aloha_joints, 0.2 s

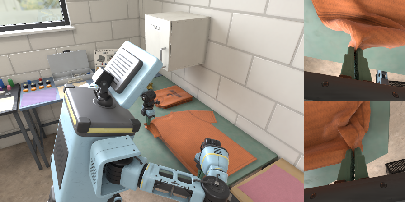R joints 100 47 -92 97 -92 87 50, 467 -262 61, -19 0 -98, 0 -100 0, 4. L joints 124 49 -114 120 -88 74 69, 410 218 119, -5 0 -100, 0 -100 0, 4. Torso joints 443. Base. Camera -73 -733 950, 41 75 -52, 88 -48 -1
[2.161, 0.852, -1.983, 2.091, -1.536, 1.294, 1.196, 0.03, 1.739, 0.829, -1.605, 1.701, -1.603, 1.517, 0.878, 0.03, 0.443, 0.000, 0.000, 0.000]

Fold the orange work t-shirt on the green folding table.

[2.161, 0.812, -1.954, 1.967, -1.423, 1.349, 1.093, 0.00, 1.745, 0.801, -1.600, 1.637, -1.569, 1.549, 0.841, 0.01, 0.443, 0.000, 0.000, 0.000]
